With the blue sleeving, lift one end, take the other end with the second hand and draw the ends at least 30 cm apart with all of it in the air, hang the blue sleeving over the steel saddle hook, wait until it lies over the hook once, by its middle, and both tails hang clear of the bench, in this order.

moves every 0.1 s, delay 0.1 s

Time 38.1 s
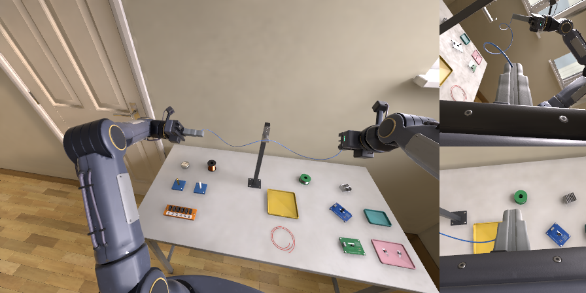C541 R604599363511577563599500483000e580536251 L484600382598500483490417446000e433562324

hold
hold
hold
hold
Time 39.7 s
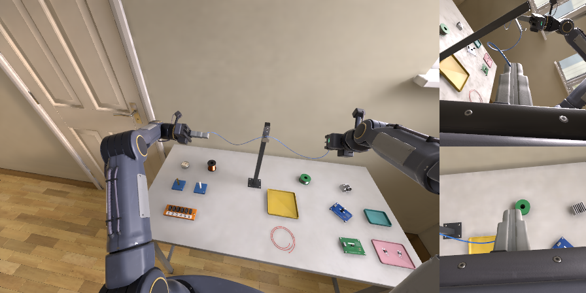C541 R605615378511577563599500483000e580541269 L488616396598501482491417445000e437579337

R486545501 L514546496502500512500
R483545502 L516547496502499514500e518505506
R478543502 L521545495503500514500e522503505
R474541503 L526543494503500513500e523503505
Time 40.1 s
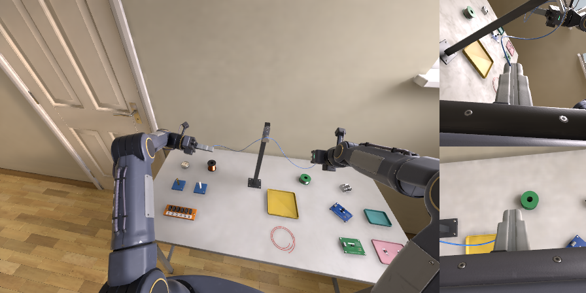C541 R600634379511577563599500483000e579545278 L493636395597517483505418443000e442582340

R470539504 L529541493502500513500
R468538504 L531539493502500513500
R466534504 L533535493502500512500
R463531503 L535532492503499512500
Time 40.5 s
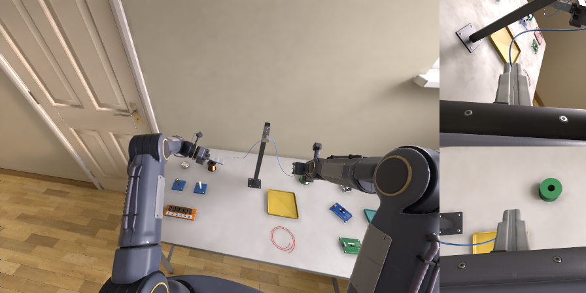C541 R587652381511577563599500483000e571550290 L506654393592536483519422440000e452584341

R460529503 L538530491503500511500
R461526502 L538527492502500510500
R463521501 L535522493501500508500e530506499
R467515499 L531515493501499506500
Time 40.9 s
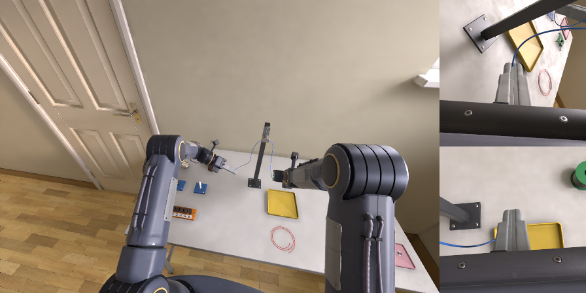C541 R570665383511577563599500483000e556556300 L522668390585551485531428438000e463585342

R473508498500501500500 L526508494500499505500
R479502497 L520502496499498504500
R492494497500502500500 L507494500495496502500
R504487496500504500500 L497486502491494501500
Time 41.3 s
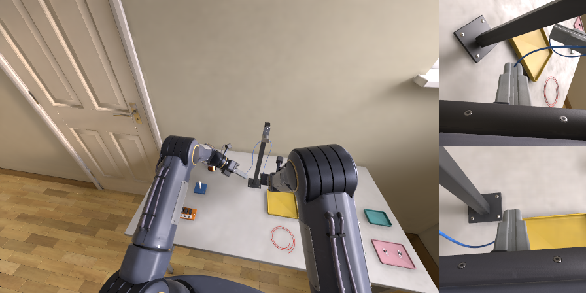C541 R559669382511577563598500482000e543559301 L533672388581557486538431439000e472585340

R513482494500506500500 L488481506488492501500
R518480492500506500500 L483480508486491500500
R521480492500506500500 L481479509484490500500
R520481492500507500500 L481480509484490501500
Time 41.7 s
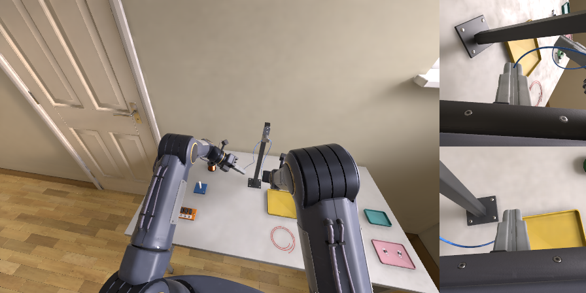C541 R563663380516577562597500475000e541555297 L529665391582555485545422456000e470583340

R521480492500507500500 L481479510484490501500
R520480492500507500500 L481480509484490500500
R520480492500507500500 L482479509485490500500
R519481492500506500500 L482480509485491500500
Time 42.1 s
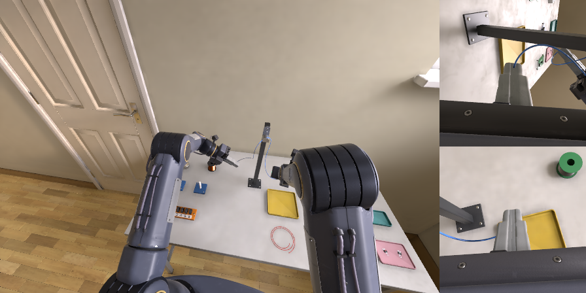C541 R572654377522577560594500465000e541551292 L521657395584552485550415483000e466581340

R516485493500505500500 L486484507488493500500e497502501
R510490495500503500500 L492490504492495500500
R505495497500502500500 L497494501
R502498499
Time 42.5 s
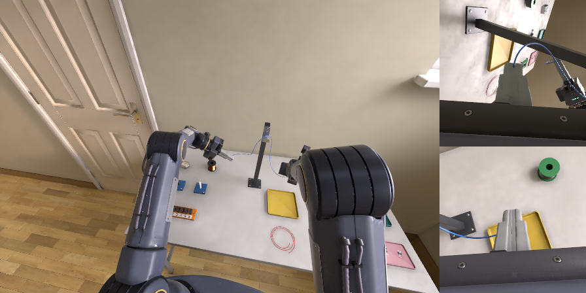C541 R578648375526577558591500459000e541548288 L515651399585550485551414504000e463581340

L500499499500500500500
hold
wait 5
R500499499501500500540 L500499498500500500540
R500499499501500500540 L500499498500500500540
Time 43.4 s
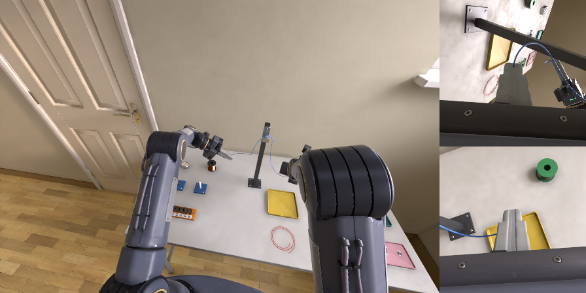C541 R579648375527577558591500458000e541548288 L514650399586550485551414506000e463581340

R500499499500500500540 L500499499500500500540
R500499499500500500540 L501499499500500500540
R500499499500500500540 L500499499500500500540
R500499498500500500540 L500499499500500500540
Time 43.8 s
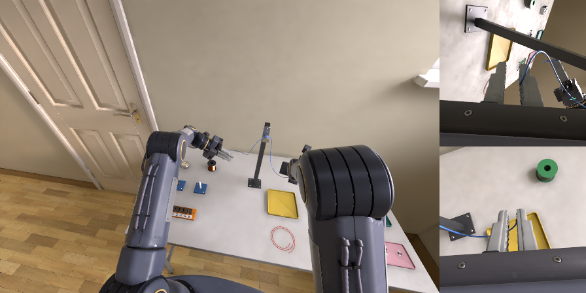C541 R579648375527577559591500458016e541548288 L514650399586549485551414506023e463581340

R500499499500500500539 L500499499501500500533
hold
hold
hold
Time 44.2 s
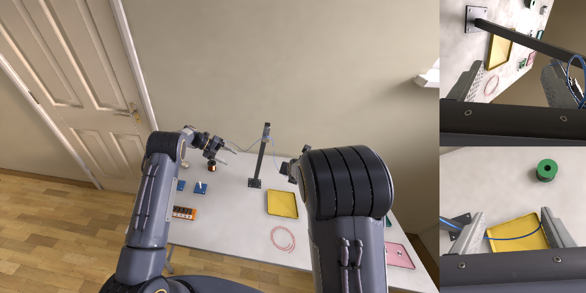C541 R579648375527577558591500458070e541548288 L514650399586550485551414505070e463581340

hold
R501497497 L498498499
R502494496 L494496500
R503486493 L487492501
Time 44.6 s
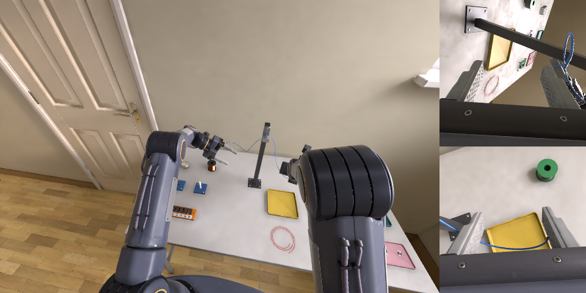C541 R579648375527577558591500458070e541548288 L514650399586550485551414505070e463580340

R505479489 L480487502
R509475485 L475484500
R513475482 L473484495
R519478478 L473485486
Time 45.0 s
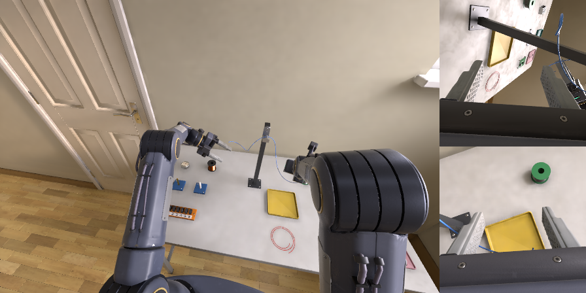C541 R581640371527577559591500458070e543543281 L506645400586550485551414505070e459579339

R526483473 L474486477
R531486469 L474487469
R534488468 L474488465e490473481
R534489469 L476489465
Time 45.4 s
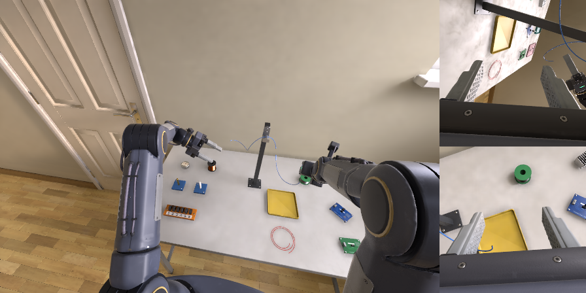C541 R591632360526577559591501458070e552537270 L495640391586549486551414505070e453569333

R531490472 L479490468
R523493479 L483492475
R515495486 L489495484
R508497493 L495498492
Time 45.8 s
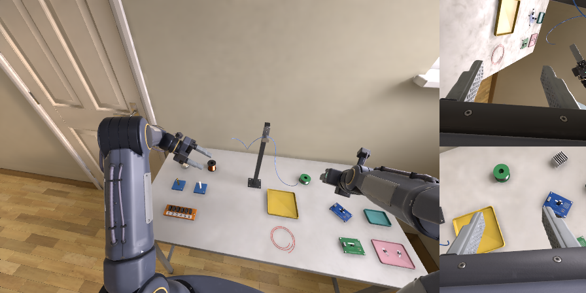C541 R604628349526577559591501458070e563534259 L485636379586549486551414505070e448559326

L498499497
hold
hold
hold
